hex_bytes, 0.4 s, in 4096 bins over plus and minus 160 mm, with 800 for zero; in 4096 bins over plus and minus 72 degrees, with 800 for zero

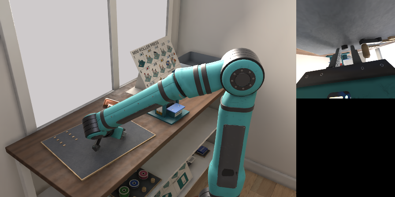R -115 713 995, 34 63 70, -90 0 44, 31. Camera 740, 1 47 88, 100 -2 0

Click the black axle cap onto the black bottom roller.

8008008008017FC7FDFFF
